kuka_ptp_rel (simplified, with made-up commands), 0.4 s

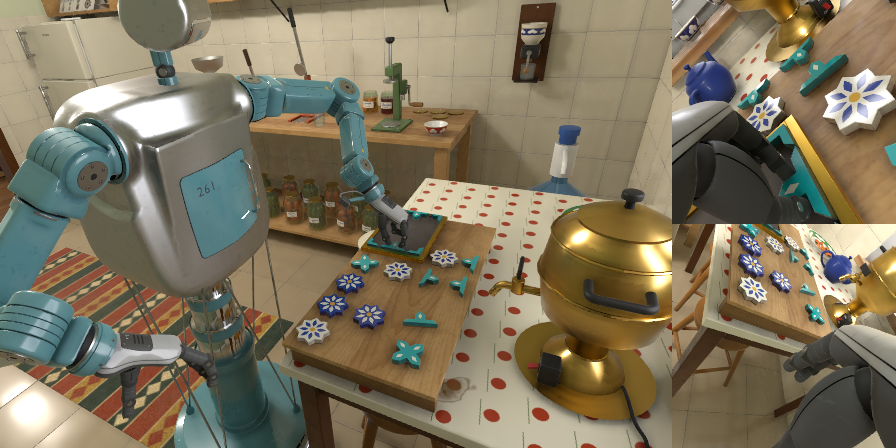R joints -16 43 34 126 82 -91 -45, 307 -369 196, 0 0 -100, 57 82 0, 96, tips 15 -12 123, 21 106 124, 4 106 125. L joints 76 67 -110 121 16 -50 88, 430 290 96, 3 -1 -100, -100 1 -3, 7, tips 14 -32 125, 15 -65 125, 6 -44 66. Torso joints 339. Base. Camera 750 -607 694, -42 77 -48, 89 45 -8

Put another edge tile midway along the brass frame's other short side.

L: GRIP(10.2)
L: SET_thumb({thumb_x 0.2, thumb_y 6.9, thumb_z 0.8})
L: SET_index({index_x -0.3, index_y -7.2, index_z 1.1})
